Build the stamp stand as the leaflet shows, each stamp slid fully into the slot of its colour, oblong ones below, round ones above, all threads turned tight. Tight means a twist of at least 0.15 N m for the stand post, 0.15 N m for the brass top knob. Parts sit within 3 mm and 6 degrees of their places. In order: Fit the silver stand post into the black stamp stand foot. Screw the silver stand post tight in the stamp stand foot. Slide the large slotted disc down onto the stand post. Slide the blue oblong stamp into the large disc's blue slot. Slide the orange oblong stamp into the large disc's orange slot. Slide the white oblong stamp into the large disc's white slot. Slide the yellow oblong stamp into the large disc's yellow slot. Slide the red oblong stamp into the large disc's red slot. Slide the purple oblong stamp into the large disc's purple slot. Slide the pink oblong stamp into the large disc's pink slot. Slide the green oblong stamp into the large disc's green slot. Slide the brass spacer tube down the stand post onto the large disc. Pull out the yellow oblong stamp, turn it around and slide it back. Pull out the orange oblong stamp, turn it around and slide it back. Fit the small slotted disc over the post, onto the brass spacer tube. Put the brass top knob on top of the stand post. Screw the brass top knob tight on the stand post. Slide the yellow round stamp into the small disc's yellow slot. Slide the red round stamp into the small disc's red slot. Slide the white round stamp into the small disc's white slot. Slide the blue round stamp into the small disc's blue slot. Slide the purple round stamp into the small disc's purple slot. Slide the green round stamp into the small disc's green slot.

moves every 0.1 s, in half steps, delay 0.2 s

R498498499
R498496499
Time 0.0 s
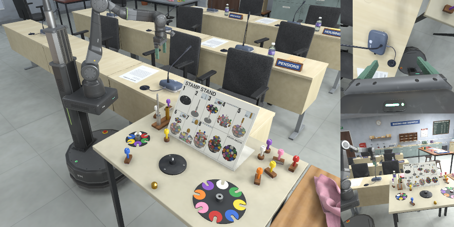C533 R480652663500600500465500406110e392566655

R498486499e500486500
R498472499e500472500
R498458499e500460500
R498450499e498456499
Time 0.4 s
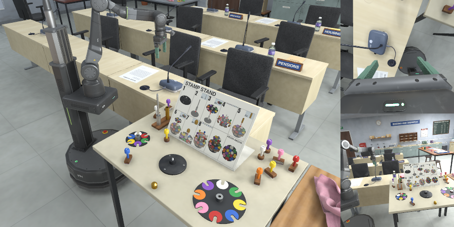C533 R481649663500600500465500406110e392563655

R498446499e498454499
R499450498e498456499
R499454498e498458499
R498456499e498458499
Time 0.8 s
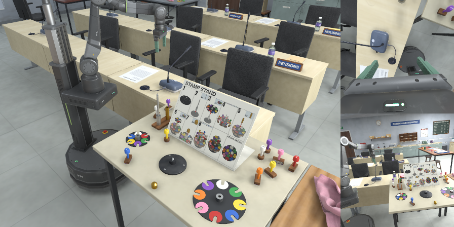C533 R480638663500600500465500406110e392554655

R498456499e500458500
R498458499e500458500
R498460499e500458500
R498458499e500458500
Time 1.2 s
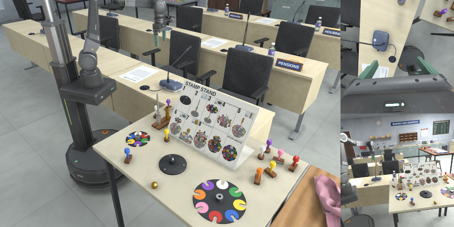C533 R480629663500600500465500406110e392545655

R498458499e500458500
R499456498e500458500
R499458498e500458500
R498466499e502458501
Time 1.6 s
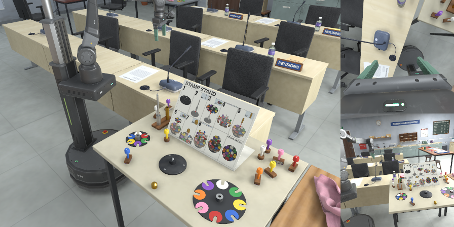C533 R481620663500600500465500406110e392536655

R498478499e504466501
hold
hold
hold
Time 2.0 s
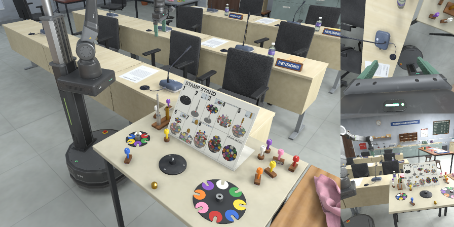C533 R481616663500600500465500406110e393529655

hold
R496498499
hold
B500496502
B500491504
B500484506
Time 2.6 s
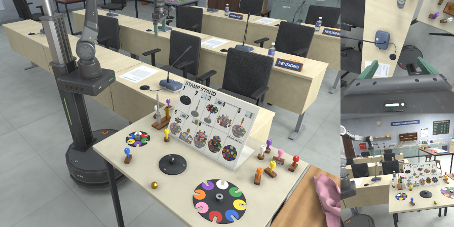C533 R480616663500600500465500406110e392530654

B499478508
B499473511
B499468514
B500462516
